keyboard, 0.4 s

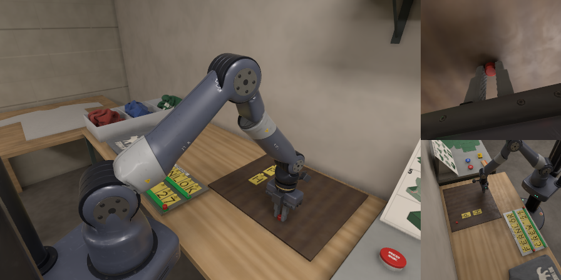R 236 599 609, 0 100 0, 65 0 -76, 17. Base. Camera 625, -1 45 89, 100 1 0

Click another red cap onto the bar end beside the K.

> a8 r25 w3 x9
